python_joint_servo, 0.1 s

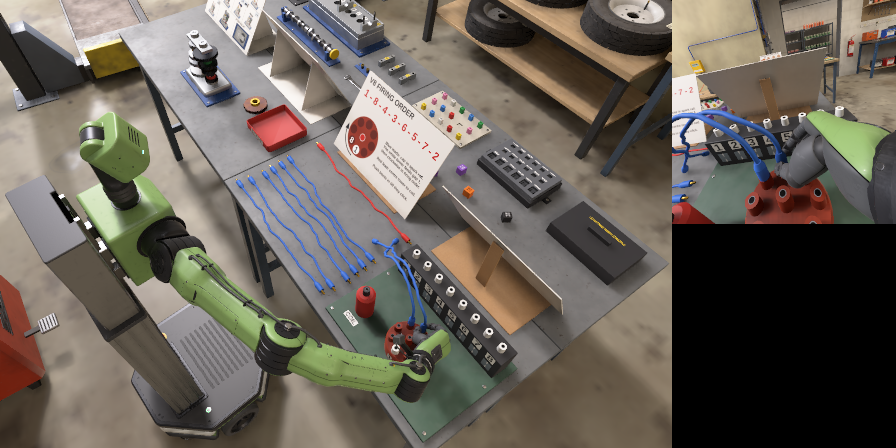R joints -33 98 49 57 145, 455 -618 961, 29 64 -72, 92 -40 2, 0, tips 17 40 122, 17 65 126, 7 45 62, -10 43 56. Torso joints 601. Base. Camera -36 -859 2113, 38 44 -81, 76 -65 0
arm.servo_j([-0.582, 1.714, 0.851, 0.995, 2.534])
arm.gripper.move(0.000)
arm.move_thumb(0.017, 0.040, 0.122)
arm.move_index(0.017, 0.065, 0.126)
arm.move_middle(0.007, 0.045, 0.062)
arm.move_ring(-0.010, 0.043, 0.056)
torso.move(0.601)
base.move(0.000, 0.000, 0.000)

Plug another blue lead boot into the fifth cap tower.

arm.servo_j([-0.578, 1.714, 0.854, 0.982, 2.538])
arm.move_thumb(0.017, 0.039, 0.122)
